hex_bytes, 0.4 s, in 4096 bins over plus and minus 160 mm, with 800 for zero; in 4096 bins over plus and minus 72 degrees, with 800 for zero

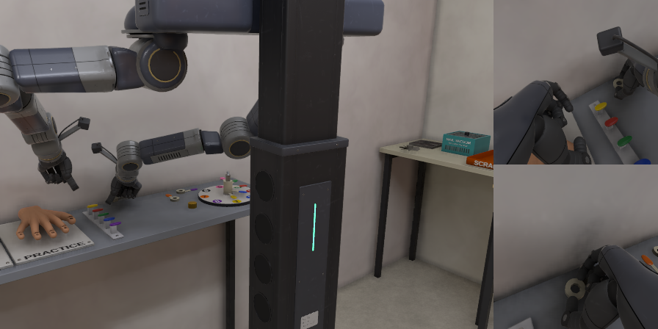R -411 471 1316, -46 88 6, 14 0 99, 14, tips 17 26 107, 17 66 108, 6 43 70, -10 40 62, -21 40 55. L -466 377 1161, 29 94 19, 54 0 -84, 25, tips 16 -19 106, 16 -75 108, 6 -43 74, -10 -40 66, -21 -40 59. Base. Camera 1213, 0 26 97, 100 -1 0

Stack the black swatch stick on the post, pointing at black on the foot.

70889254D8C37FF698FFF8038117F88017E97F38008017DD80380C7D07F77FD7EF805800800800800800BC7800800800800800800800800800800800800800800800800800800
